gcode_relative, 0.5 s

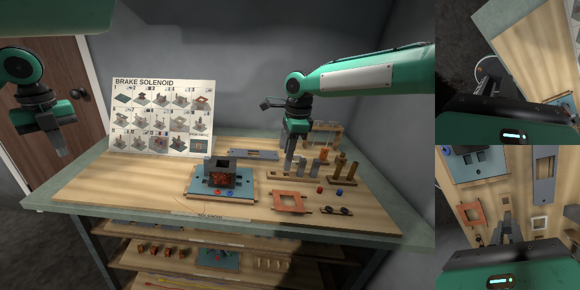R 451 -432 118, 0 0 -100, 99 -15 0, 17. L 378 193 177, 1 0 -100, 64 -77 1, 0. Base. Camera -66 -195 448, 86 -2 -50, -3 -100 0

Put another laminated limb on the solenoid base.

T1 G91 G1 X-9.9 Y88.9 Z58.6 A0.0 B0.0 C0.0 S0.3
T2 G91 G1 X0.0 Y0.3 Z-0.1
